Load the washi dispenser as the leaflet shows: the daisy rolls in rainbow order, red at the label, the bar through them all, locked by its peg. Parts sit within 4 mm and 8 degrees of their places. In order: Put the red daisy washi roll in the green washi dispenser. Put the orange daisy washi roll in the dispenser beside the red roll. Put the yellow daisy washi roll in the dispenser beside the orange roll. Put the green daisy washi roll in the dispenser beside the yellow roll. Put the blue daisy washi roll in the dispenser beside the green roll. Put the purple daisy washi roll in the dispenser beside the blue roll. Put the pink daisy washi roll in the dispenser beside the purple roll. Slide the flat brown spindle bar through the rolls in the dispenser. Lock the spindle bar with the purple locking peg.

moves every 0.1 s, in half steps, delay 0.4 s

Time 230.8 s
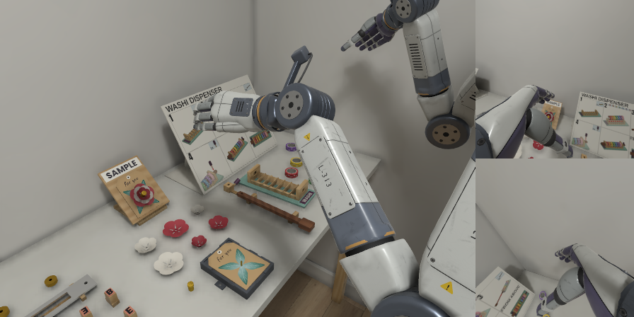C530 R581546491437566541555500584096t515488623i521606624m504606625r487607622l472604602e634588438 L494565407484561577595531496096t515512623i521394624m504394625r487393622l472396602e551587302

hold
B500504503
B500515510
B500529520
B501542528
B502552535
B503558539
B505560541
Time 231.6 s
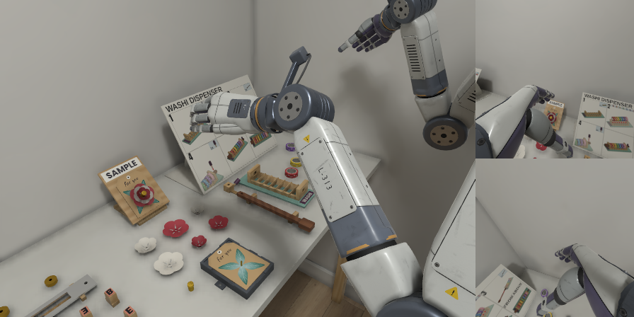C530 R574546486436566539552501585096t515488623i521606624m504606625r487607622l472604602e627588434 L489565400481562577595531499096t515512623i521394624m504394625r487393622l472396602e548587295

B506557539
B507551536
B508541529
B506529520
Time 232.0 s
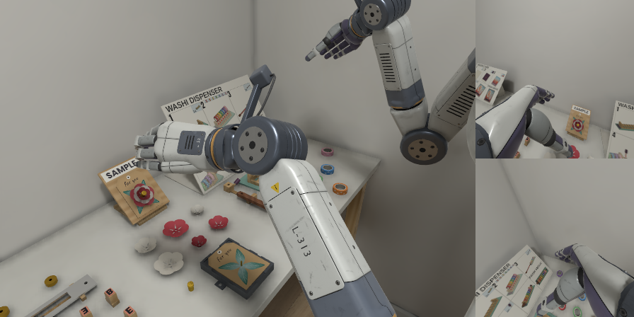C530 R542546458432566532542500591096t515488623i521606624m504606625r487607622l472604602e602588415 L468565363473561574595530510096t515512623i521394624m504394625r487393622l472396602e540587267

B503516511
hold
hold
hold
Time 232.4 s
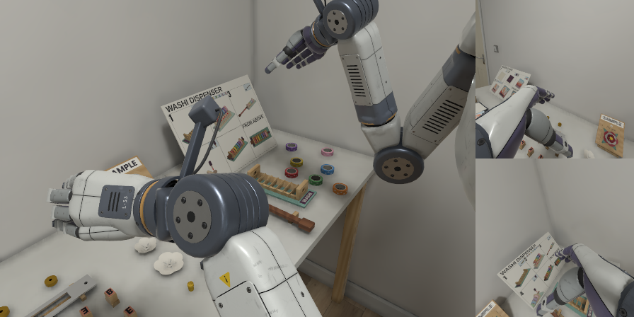C530 R518546436430566526534499594096t515488623i521606624m504606625r487607622l472604602e583588399 L453566335466561572594530518096t515512623i521394624m504394625r487393622l472396602e534587247

hold
hold
hold
hold
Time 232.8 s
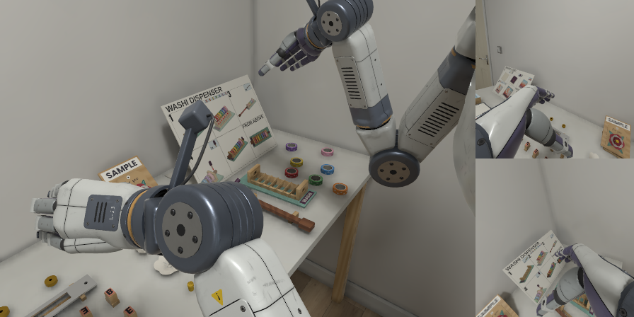C530 R518546437429566525533500594096t515488623i521606624m504606625r487607622l472604602e582588398 L454565335466561571593531519096t515512623i521394624m504394625r487393622l472396602e534587246

hold
hold
hold
hold
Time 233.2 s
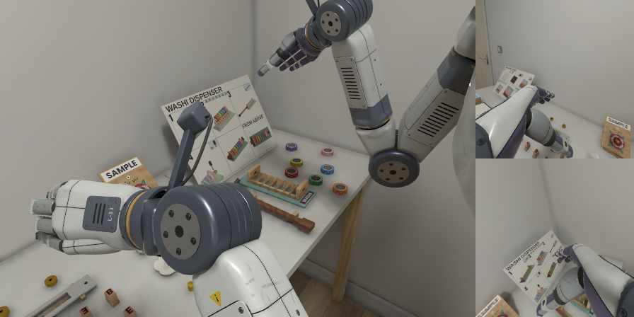C530 R518546436429566525533500594096t515488623i521606624m504606625r487607622l472604602e582588398 L453565334466561571593530519096t515512623i521394624m504394625r487393622l472396602e534587246

R499504498 L500504500
R500516500e500516500 L500516500e500516500
R501534502e498534501 L501534502e500534500
R501548502e502548499 L500548500e502546499
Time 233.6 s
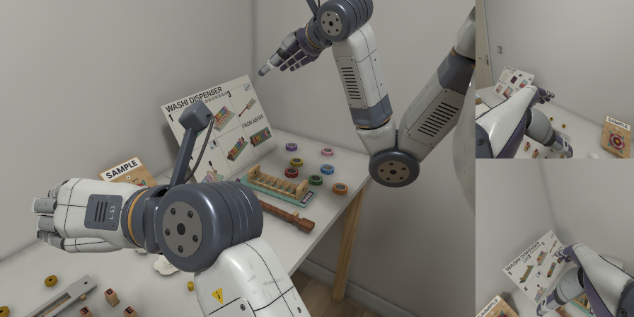C530 R518546436429566525533500594096t515488623i521606624m504606625r487607622l472604602e582588398 L453565334466561571593530519096t515512623i521394624m504394625r487393622l472396602e534587246

R498558501e511552494 L498558501e506548499
R499554498e509550495 L499554498e506548499
R500548500e504548498 L502550499e502548499
R502544499e498546501 L502544499e500546500
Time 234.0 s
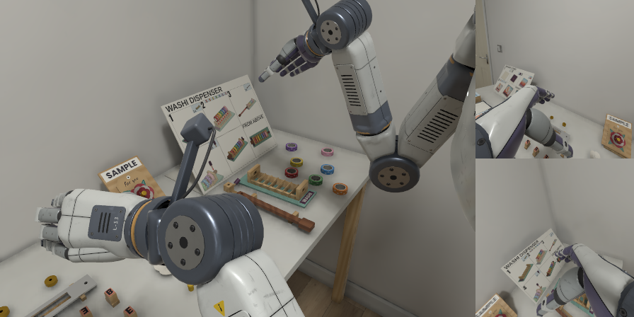C530 R518552436429566525533500594096t515488623i521606624m504606625r487607622l472604602e582594398 L453571334466561571593530519096t515512623i521394624m504394625r487393622l472396602e534593245

R500544500e498546501 L500544500e498546501
R500536500e489542506 L498536501e492544502
R500520500e486528508 L498520501e490532503
hold
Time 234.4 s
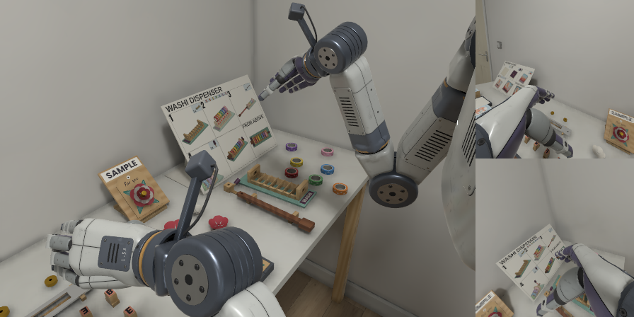C530 R518562436429566525533500594096t515488623i521606624m504606625r487607622l472604602e583603397 L453582334466561571593531519096t515512623i521394624m504394625r487393622l472396602e535602245

R500500500
hold
L502502499
hold
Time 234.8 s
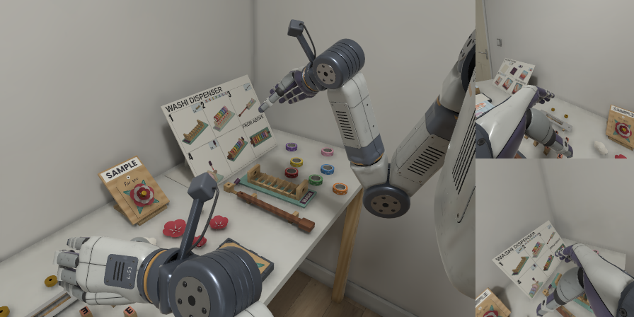C530 R518567436429566525533500594096t515488623i521606624m504606625r487607622l472604602e581609398 L453586334466561571593531519096t515512623i521394624m504394625r487393622l472396602e534608246

hold
Ri499500500m500490500r500497501
Ri497500500m500466493r500476499l501488505
Ri495500500m501445471r501442481l504457504
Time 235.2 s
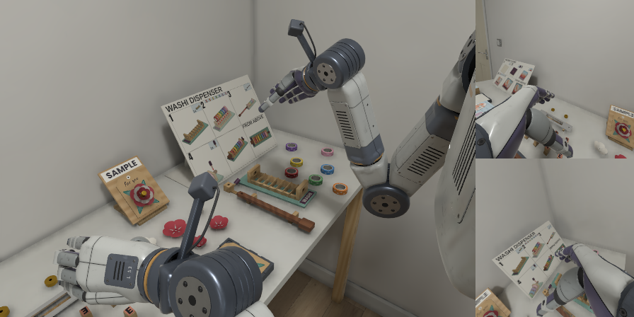C530 R518567436429566525533500594096t515488623i521606624m504606625r487607622l472604602e582609398 L453586334466561571593530519096t515512623i521394624m504394625r487393622l472396602e534608246

Ri495500500m502449457r502439455l507437481
Rm502471460r503460449l506449455
Rm501491479l503476457
Rm501498492
Rm500500495l500500494
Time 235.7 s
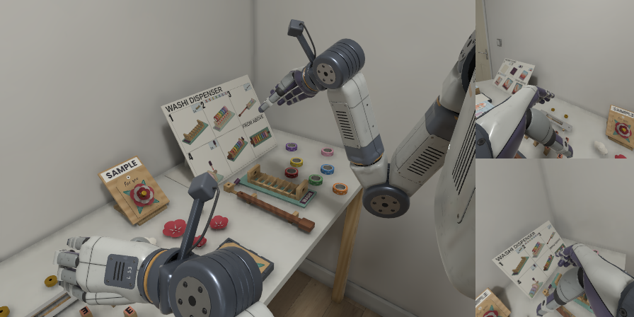C530 R518567436429566525533500594080t515488623i517605624m505561609r487565614l474577609e582609398 L453586334466561571593530519096t515512623i521394624m504394625r487393622l472396602e534608246

Rr500500496l500500496
Rm500500497
Rr500500498l501500498
Rr500500499l501500499
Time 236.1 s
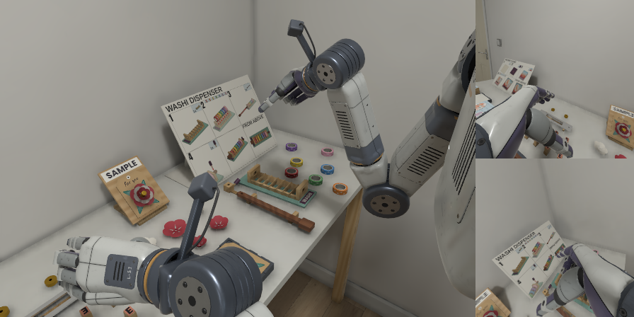C530 R518567436429566525533500594072t515488623i515605624m506544578r490540570l478539563e582609398 L453586334466561571593530519096t515512623i521394624m504394625r487393622l472396602e534608246

hold
hold
hold
hold
hold
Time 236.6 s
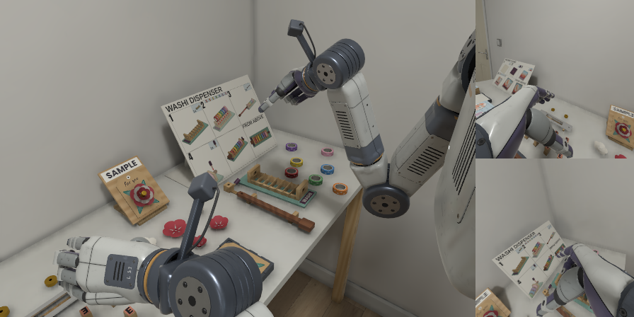C530 R518567436429566525533500594072t515488623i515605624m506544575r490540566l479539560e582609398 L453586334466561571593530519096t515512623i521394624m504394625r487393622l472396602e534608246

R501504506499496498500t500509502i500485502
R505512513500490496500t500512502i500483502
R512530523499484494500t500511501i500485501
R518546533499482494500t500511500i500496500
R524562544498480492500t500509500i500496500
R527570554500478491500t500501500i500496500
R530574559500478491500t500510500i501484499m500500498r500501498l500501498e606500501
R531574561500478491500t500502500i500498500m500500499r500501500l500501500e600494504
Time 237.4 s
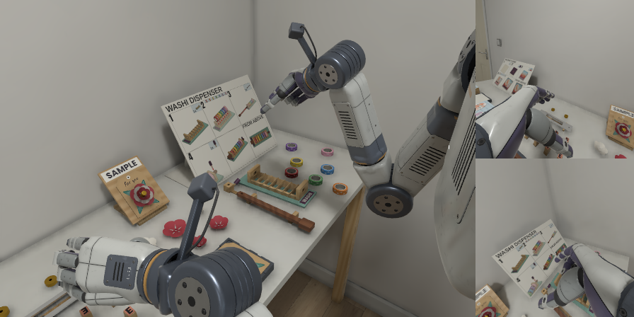C530 R519571439430569519526500597052t515500625i515589626m506544575r490540566l479539560e590611398 L453586334466561571593530519096t515512623i521394624m504394625r487393622l472396602e534608246

R531574561501480493500e591490505
R531574561501480493500t500499499i499507500m500500501r500500501l500500501e583486505
R531574561500478491500
R531574561500478491500
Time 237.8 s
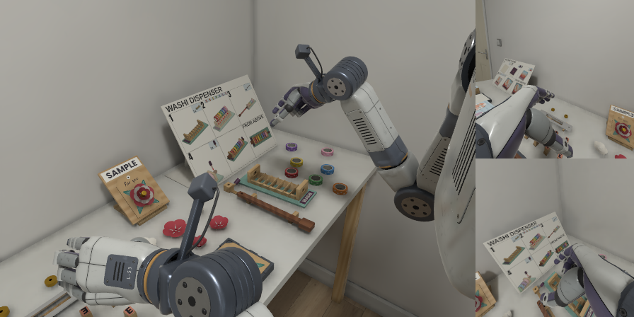C530 R524585449432573508511499599039t515508625i516579625m506544574r490540565l479539559e609611398 L453586334466561571593530519096t515512623i521394624m504394625r487393622l472396602e534608246

R531576561501478493500
R531574561501478493500
R530574559502478492500
R529574557502480492500
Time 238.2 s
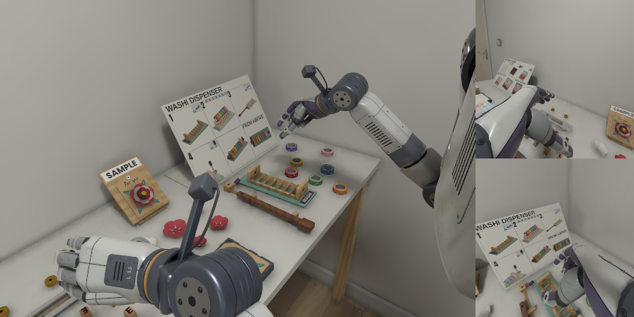C530 R531600461436577498496499600041t515509624i515585625m506544574r490541566l479539560e624608401 L453586334466561571593530519096t515512623i521394624m504394625r487393622l472396602e534608246

R524574548502480492500
R519574540502480492500
R513572527501482493500
R507566517502488495500
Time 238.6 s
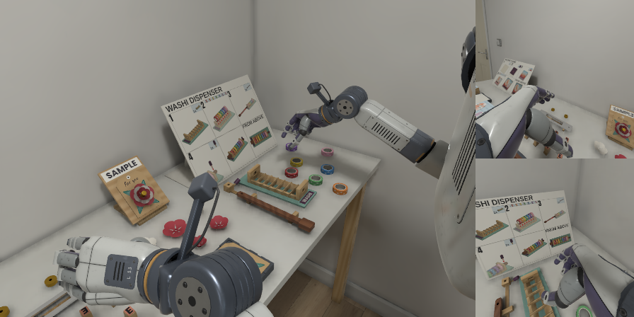C530 R537615472442580489480499598041t515508624i515585625m506544574r490540566l479539560e633602406 L453586334466561571593530519096t515512623i521394624m504394625r487393622l472396602e534608246

R505550509501494497500
R501534502
R500516500
hold
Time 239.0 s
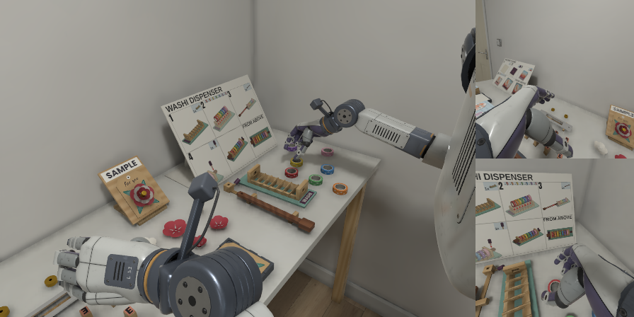C530 R541629479448583482468500595041t515508624i515585625m506544574r490540566l479539560e636599411 L453586334466561571593531519096t515512623i521394624m504394625r487393622l472396602e534608246

hold
hold
R504520500t500507500i500495500
R508540502
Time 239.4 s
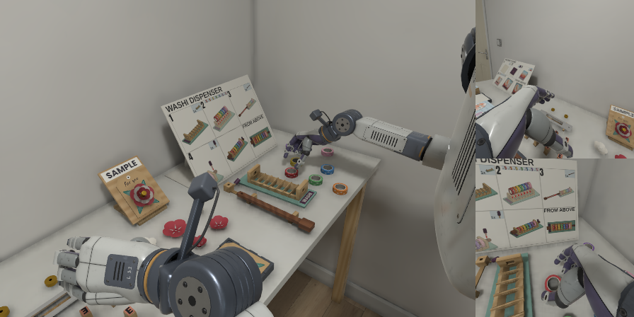C530 R541635480449584481466500594041t515508624i515585625m506544574r490540566l479539560e636599410 L453586334466561571593530519096t515512623i521394624m504394625r487393622l472396602e534608246

R507550501i500495500
R503546501502500499500t500504500i500495500
R500536500t500503500i500495500
R500524500t500503500i500495500
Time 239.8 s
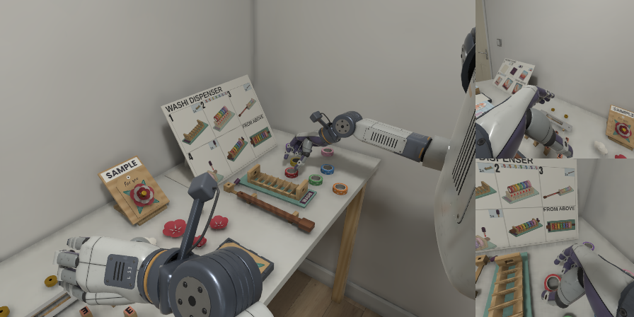C530 R542639480449584481466500594035t515513624i515581625m506544574r490540566l479539560e636599410 L453586334466561571593530519096t515512623i521394624m504394625r487393622l472396602e534608246

Rt500503500i500495500
Rt499503500i500495500
Rt499500500i500499500
Rt500504500i501495499m500500499r500500499l500500499
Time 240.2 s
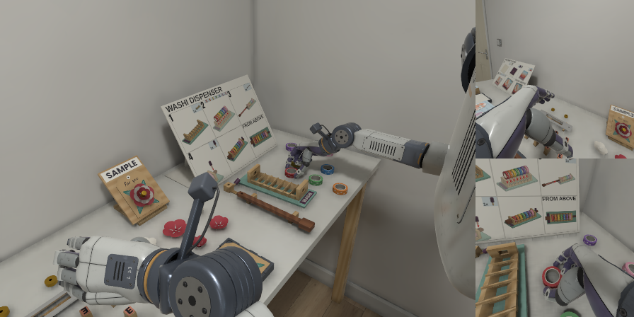C530 R542646480449584482466500594028t515517624i515576625m506544574r490540566l479539560e635601408 L453586334466561571593530519096t515512623i521394624m504394625r487393622l472396602e534608246

Rt500508499i501492498m500500497r500500497l500500497
Ri501492499l501500497
Rt500509499i501492499m500500497r500500497
R500498500m500500497r500500497l501501498
R500484500m500500497l500500498
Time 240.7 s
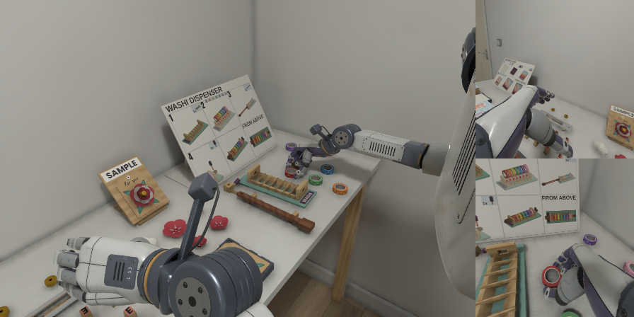C530 R542646480449584482466499594027t516517624i515574625m506544574r490540565l479539559e634601409 L453586334466561571593530519096t515512623i521394624m504394625r487393622l472396602e534608246

R499460498505492497500t500509499i500492499m500500497r500500497l500500498
R499434494512478493500m500500497r500500497l500500498
R497430486524458489500
R495444478535440485500m500500497r500501497l500501498
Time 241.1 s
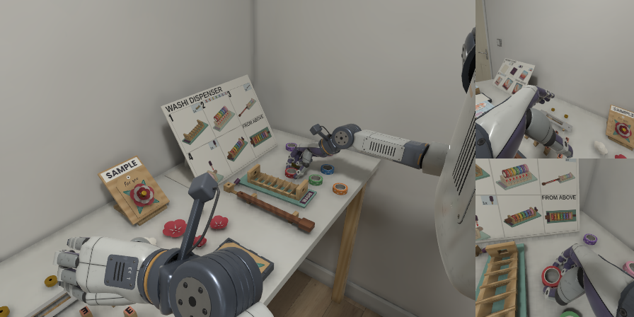C530 R542646480449584482466500594026t516518624i516573625m506544570r490540562l479540556e635600409 L453586334466561571593530519096t515512623i521394624m504394625r487393622l472396602e534608246

R492466465542428486500
R492484456545422487500m500500497l500501498
R493496449545422487500m500501498r499501499
R495498446546424488500
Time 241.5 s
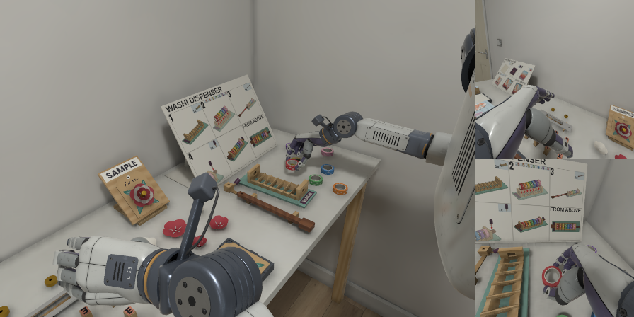C530 R542635478457589483448492585025t515518624i515573625m506544567r491540559l479540553e642592417 L453586334466561571593531519096t515512623i521394624m504394625r487393622l472396602e534608246

R494500444545424491500
R496500443546422493500r500501499l500501499
R497500445547422495500
R497502445546424497500
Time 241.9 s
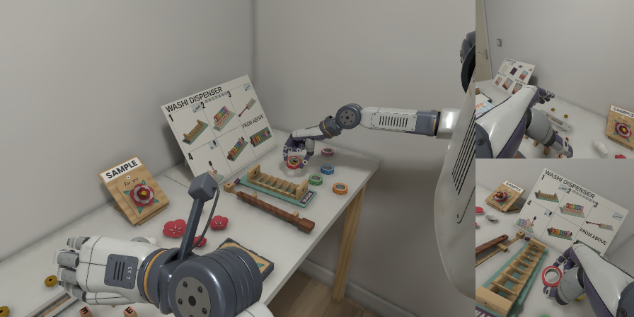C530 R541632470473596494412478542026t515518624i515573625m506544563r490542557l478541551e648578427 L453586334466561571593531519096t515512623i521394624m504394625r487393622l472396602e534608246

R498502446547424499500
R499502453548422501500
R501500461547424502500
R502502470543428504500
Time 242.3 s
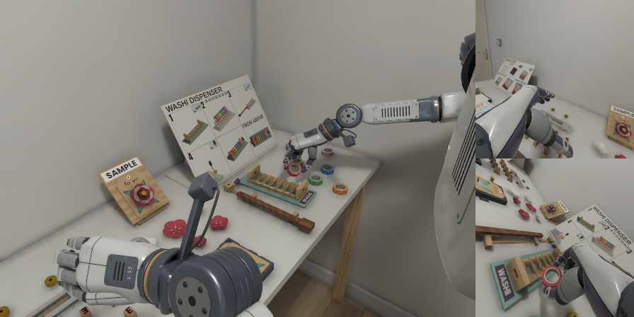C530 R541632460476596513404479485026t515518624i515573625m506545563r490542556l478542551e649569433 L453586334466561571593530519096t515512623i521394624m504394625r487393622l472396602e534608246

R502502478534442504500
R501502490520466503500
R501500497507486501500t501507499i501493499
R500500500t501505499i501496499m500500501r500500501l501499501
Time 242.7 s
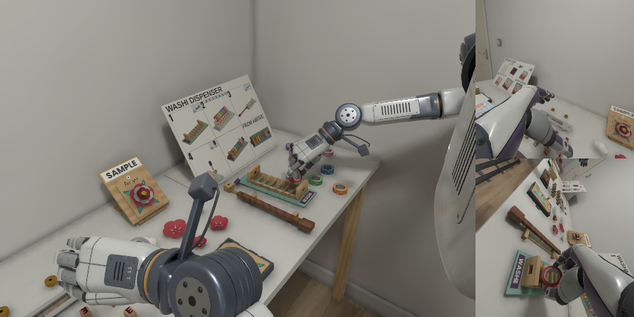C530 R540632451465589528425492434026t515518624i515573625m506545563r490542556l478542551e648568434 L453586334466561571593530519096t515512623i521394624m504394625r487393622l472396602e534608246

R500500500500498500500t501504500m500500503r500500503l501499502
Rt500504500r500499503l501499503
Rm500499503r500499503
Rt500506499i500495499
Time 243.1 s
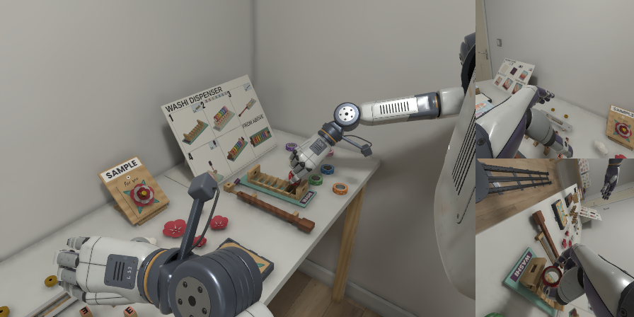C530 R540632449457585531442500419026t516518624i515573625m506545563r490542556l478542551e648568434 L453586334466561571593530519096t515512623i521394624m504394625r487393622l472396602e534608246

Rt500507499i500494499
R498502501t500509499i500493499m500501499r500501499l500500499
R499514503500502500500i501491499m500501498r500501498
R499526503m500500497l500501498
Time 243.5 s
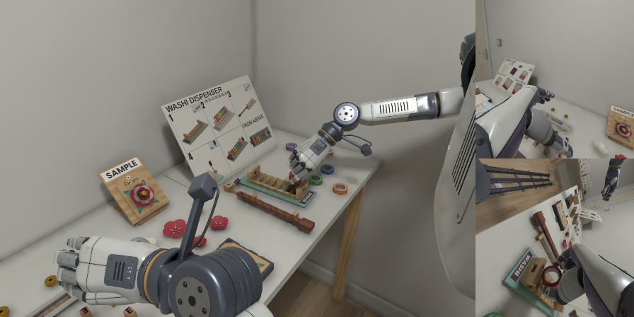C530 R540632449457585531442500418026t516517625i515573625m506544566r490541559l479541553e648568434 L453586334466561571593530519096t515512623i521394624m504394625r487393622l472396602e534608246

R501532502m500500497r499501498
R502528499499500498500t500507499i501493499
R502518499495500491500t500505499i500496499m500501500
R500506500489500483500t500504499m500500503r500499501l500499501
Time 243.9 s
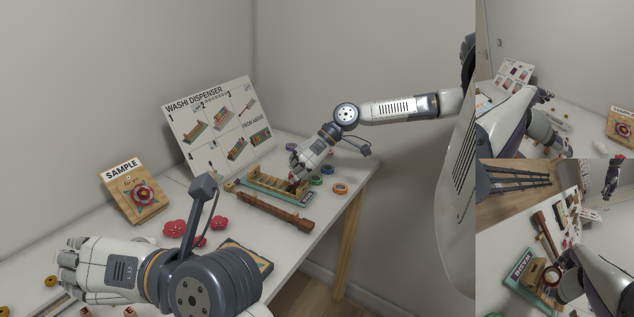C530 R540633449457585531441500419026t515518624i515574625m506545566r490542558l479541553e647570434 L453586334466561571593530519096t515512623i521394624m504394625r487393622l472396602e534608246

R498500501485500476500r500499502l501499502
R498500501480500472500i501495500m500499503r500499503
R498500501479500470500t500506500
R500502500479502470500t501507499i501494499r501500500
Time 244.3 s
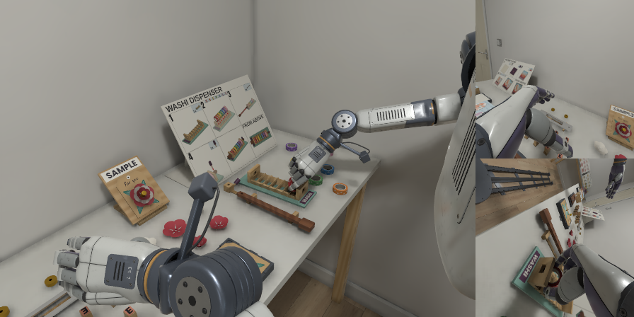C530 R540638449460587529441500419026t515518624i515574625m506545564r489543557l478542552e645571435 L453586334466561571593531519096t515512623i521394624m504394625r487393622l472396602e534608246

R501504502480502472500t501508499i501493499m500500499r500500499l500500499
R500506500483500477500t501504499i501495499
R500504500490500485500i501496500m500501500l500500501
Rt501505499i501495499m500500501r500500501
